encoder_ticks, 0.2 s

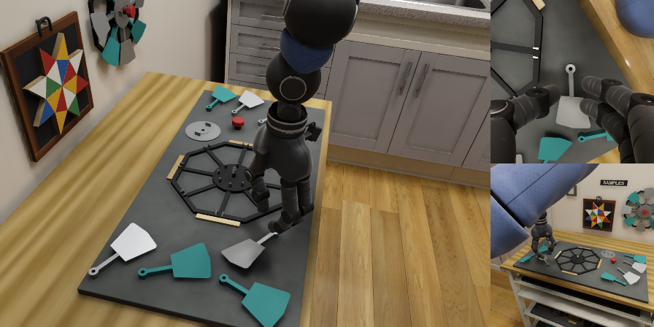R joints -28 125 18 134 -59 12 46, 522 -425 92, -1 -1 -100, -27 96 0, 24, tips 0 -26 177, 15 21 178, -15 21 178. Torso joints 577. Base. Camera 804 35 609, -34 -72 -61, -92 38 7
1732,3474,2253,3573,1378,2188,2572,24,0,-26,177,15,21,178,-15,21,178,577,0,0,2048

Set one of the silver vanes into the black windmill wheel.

1733,3474,2253,3573,1378,2188,2572,18,0,-23,177,15,20,178,-15,20,178,577,0,0,2048
